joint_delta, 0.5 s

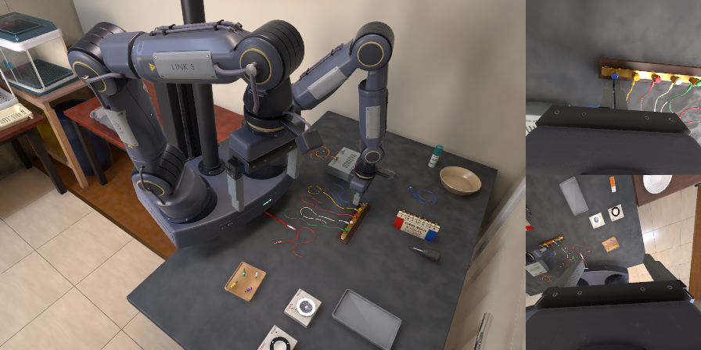R joints -37 15 -12 70 -15 103 22, 415 -150 486, 0 0 -100, 0 -100 0, 110. L joints 5 37 -33 125 11 12 -27, 315 354 31, 0 0 -100, 26 -97 0, 2. Torso joints 584. Base. Camera 723 -421 882, -56 48 -67, 64 77 1

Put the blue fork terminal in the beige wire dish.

L303374317542449618538498 B500500500
